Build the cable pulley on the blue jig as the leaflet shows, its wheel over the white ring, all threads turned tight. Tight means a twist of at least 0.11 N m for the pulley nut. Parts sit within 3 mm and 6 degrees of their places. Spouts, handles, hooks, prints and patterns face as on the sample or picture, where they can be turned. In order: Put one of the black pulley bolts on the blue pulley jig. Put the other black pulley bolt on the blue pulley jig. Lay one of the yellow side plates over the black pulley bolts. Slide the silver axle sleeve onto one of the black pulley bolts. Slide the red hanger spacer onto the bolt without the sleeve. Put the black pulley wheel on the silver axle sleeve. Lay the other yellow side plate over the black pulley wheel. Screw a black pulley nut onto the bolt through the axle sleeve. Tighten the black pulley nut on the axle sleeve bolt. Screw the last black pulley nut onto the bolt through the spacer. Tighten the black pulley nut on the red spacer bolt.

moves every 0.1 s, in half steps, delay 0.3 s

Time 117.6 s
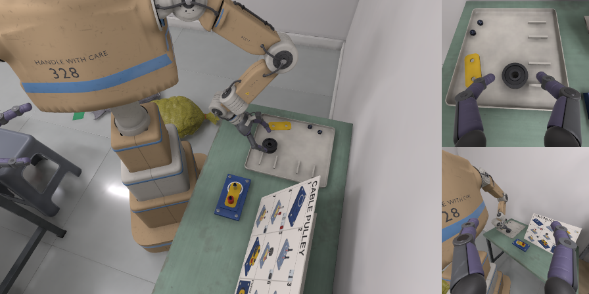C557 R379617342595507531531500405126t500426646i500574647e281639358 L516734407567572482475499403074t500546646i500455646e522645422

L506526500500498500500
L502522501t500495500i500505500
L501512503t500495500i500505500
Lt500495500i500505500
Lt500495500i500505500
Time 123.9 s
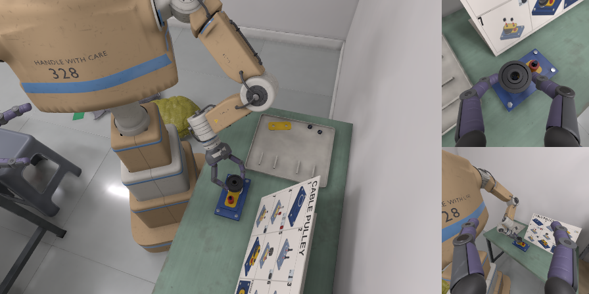C557 R379617342595507531531500405126t500426646i500574647e281639358 L484730363540572443419500442052t500534646i500465646e506646389

L499508502
L499508502
L501508503
L501508503
L499508502
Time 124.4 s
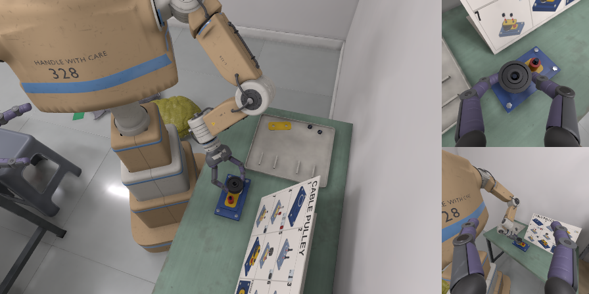C557 R379617342595507531531500405126t500426646i500574647e281639358 L484733363540572443419500442052t500534646i500465646e503647386

L499508502
L499506502t500493499i500511498
L499504502t500501500i500501500
L501502503t500502500i500498500
Lt500504500i500496500
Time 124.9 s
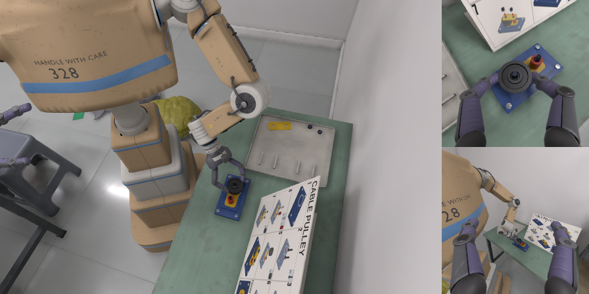C557 R379617342595507531531500405126t500426646i500574647e281639358 L484736363540572443419500442052t500534646i500465646e500647384

Lt500508500i500492500
hold
Lt500504500i500496500
hold
L501490503
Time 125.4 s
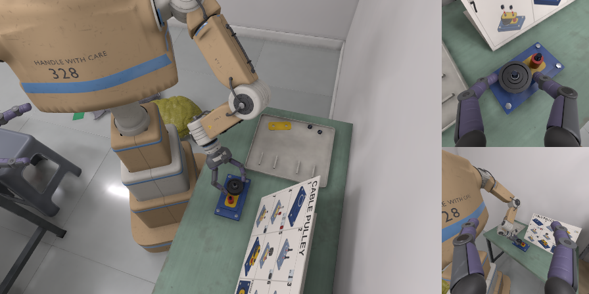C557 R379617342595507531531500405126t500426646i500574647e280639358 L484736363540572443419500442068t500543646i500458646e499647384

L502474505
L506458513504496501500
L512446524507492505500
L526446538510484508500
L535454553513478512500
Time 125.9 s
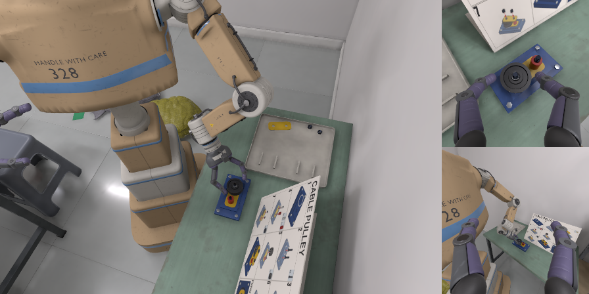C557 R379617342595507531531500405126t500426646i500574647e281639358 L484732364541573445419500441069t500543646i500457646e505647389

L545466564514474514500t500488500i500512500
L551480572515474517500
L549490571513476516500t500488500i500512500
L541498560512478513500t500499500i500502500e533464584
L534502555510480513500t500495499i500507499e519472592
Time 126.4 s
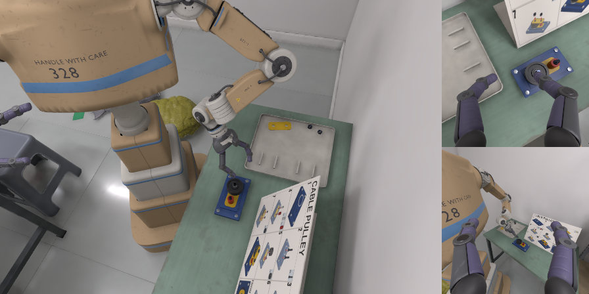C557 R379617342595507531531500405126t500426646i500574647e280639358 L494723379541583462432500426053t500534646i500465647e523644419

L536504555509480515500t500495500i500505500e508482592
L544506563508478516500e506474576
L550508570510476517500t500498500i500504500e515454549
L554514576511474520500t500493498i500512497
L555514578511472520500t500498500i500502500
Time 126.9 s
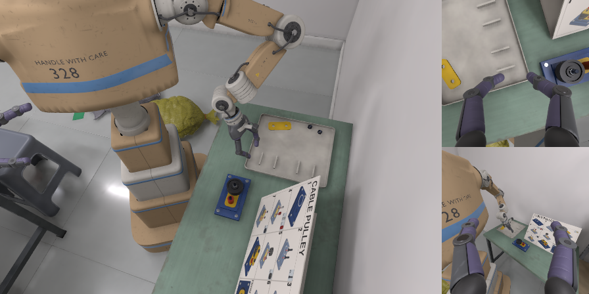C557 R379617342595507531531500405126t500426646i500574647e281639358 L504724394535591478448500415036t500526646i500473646e527636440

L552514579509472521500t500501501i500498501
L551514581508472523500
L553514577506472522500
L551516577506472522500
L546522568504472523500i500499500
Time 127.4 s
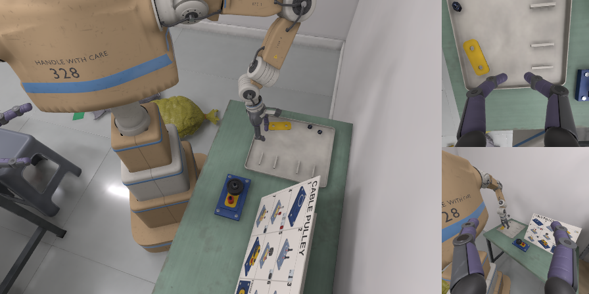C557 R379617342595507531531500405126t500426646i500574647e281639358 L517729414521598493470500405032t500525646i500476646e534616443

L539526559504474523500
L523526539503480519500
L511522522502486512500
L503512510
hold
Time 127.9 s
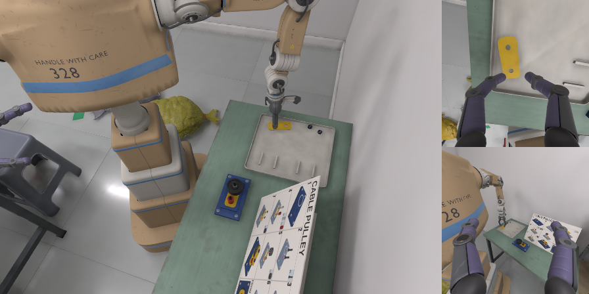C557 R379617342595507531531500405126t500426646i500574647e281639358 L528735430503600500492500400033t500525646i500475647e535610442

L497498501500500500500
hold
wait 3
L496496500
hold
hold
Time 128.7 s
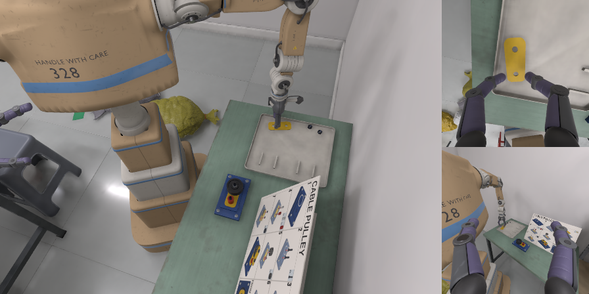C557 R379617342595507531531500405126t500426646i500574647e281639358 L528737431500600500495500400033t500525646i500475647e534612443

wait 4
L499500502
L499504502
L500508500
L500510500
L500510500
L499508502
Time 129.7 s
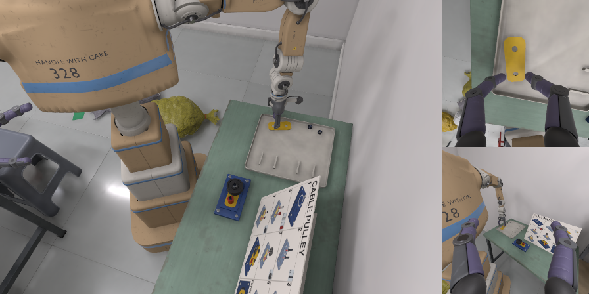C557 R379617342595507531531500405126t500426646i500574647e281639358 L528738431500600500495500400033t500525646i500475647e534613443

L499506502
L499506502
L497504501
L497504501
hold
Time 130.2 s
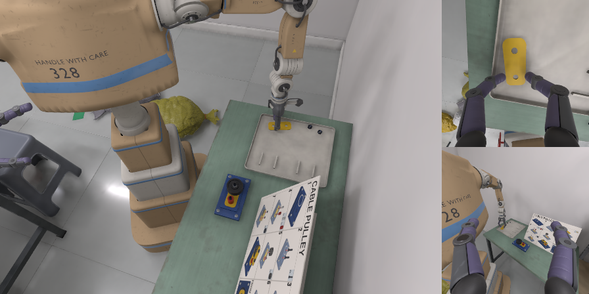C557 R379617342595507531531500405126t500426646i500574647e281639358 L529741431500600500495500400033t500525646i500475647e533616445

L499502502
hold
L497500501
L497502501
L499498502
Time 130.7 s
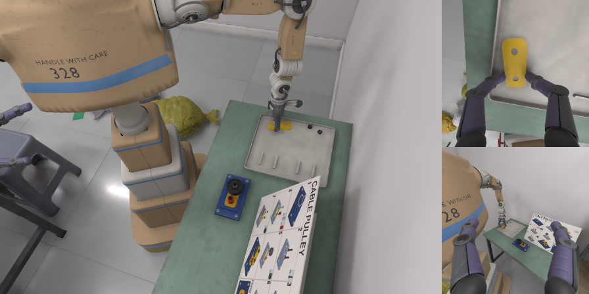C557 R379617342595507531531500405126t500426646i500574647e281639358 L529742431500600500495500400033t500525646i500475647e533618445

L499496502
hold
L497498501
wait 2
Lt500496500i500503500
Lt500495500i500505500
Lt500494500
Lt500498499i500502499
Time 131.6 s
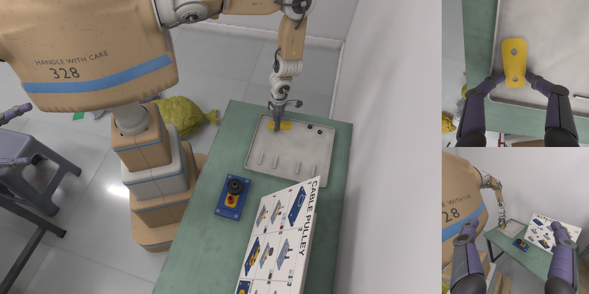C557 R379617342595507531531500405126t500426646i500574647e281639358 L529742431500600500495500400034t500525646i500475647e533618445

Lt500494498i500508498
Lt500492497i500513496
Lt500492498i500512497
Lt500493498i500513496
hold
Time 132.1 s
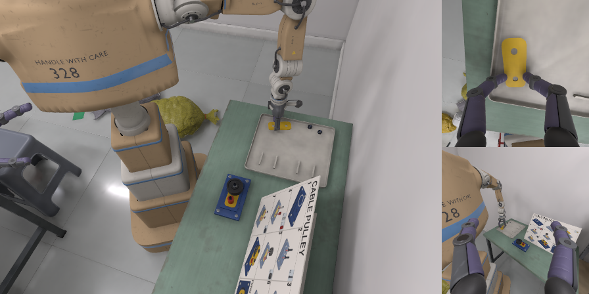C557 R379617342595507531531500405126t500426646i500574647e281639358 L528742431500600500495500400023t500519645i500479646e533618445

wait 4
L497486497
L492474488
L482462471500492500500
L467458452500484500500
L458462433500474500500
L450470421500466500500
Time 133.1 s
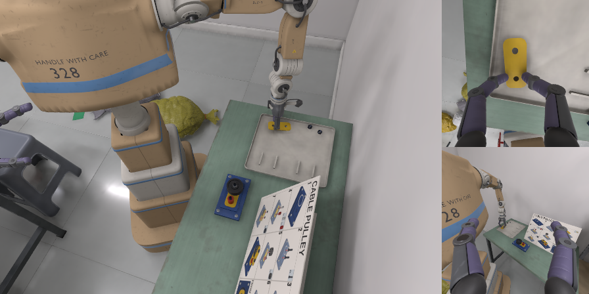C557 R379617342595507531531500405126t500426646i500574647e281639358 L527738428500600500497500400023t500519646i500480646e534614443

L445476413500460500500
L445476413500460500500
L446476416500460500500
L446478416500460500500
L446478416500460500500
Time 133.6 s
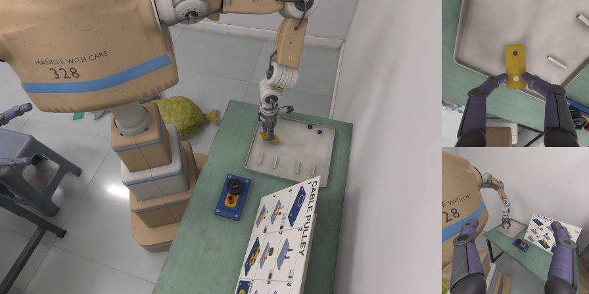C557 R379617342595507531531500405126t500426646i500574647e281639358 L515731407500600500527500404022t500519646i500480646e533621441

L446478416500460500500e469574432
L444478415500460500500e471554411
L444478415500460500500e474534399
L445476413500460500500e473516390
L446478414500460500500e473496386
